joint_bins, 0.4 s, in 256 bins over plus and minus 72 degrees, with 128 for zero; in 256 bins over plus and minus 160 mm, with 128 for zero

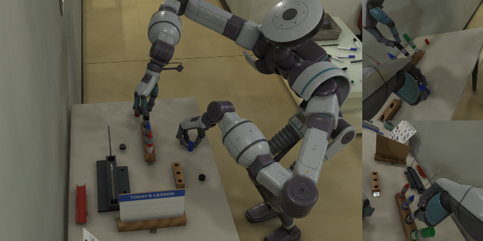R joints 149 51 -106 116 -102 57 -135, 731 -114 167, 1 0 -100, 89 45 1, 12, tips 22 41 152, 34 72 154, 9 74 154. L joints 101 47 -68 134 57 -74 38, 580 17 40, 1 0 -100, -70 71 -1, 13, tips 21 -41 153, 34 -75 155, 8 -75 154. Torso joints 288. Base. Camera 1307 1384 1384, -35 -70 -62, -91 41 4

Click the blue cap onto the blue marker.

125 128 127 128 125 126 129 0 128 128 128 128 128 128 128 128 128 128 128 128 127 128 128 128 0 128 128 128 128 128 128 128 128 128 128 128 128 128
